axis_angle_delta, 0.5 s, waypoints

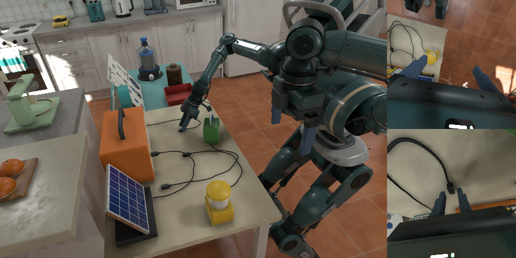R 487 -325 30, 50 4 -86, -6 100 1, 28. L 334 304 386, 0 0 -100, 0 100 0, 110. Base. Camera 630 717 748, -15 -80 -58, -97 24 -8

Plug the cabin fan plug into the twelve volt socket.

right position: 0.2 0.0 -1.2; rotation: 0.03 -0.99 -0.16 0.1
left position: 0.0 0.0 0.0
base: 0.0 0.0 0.0
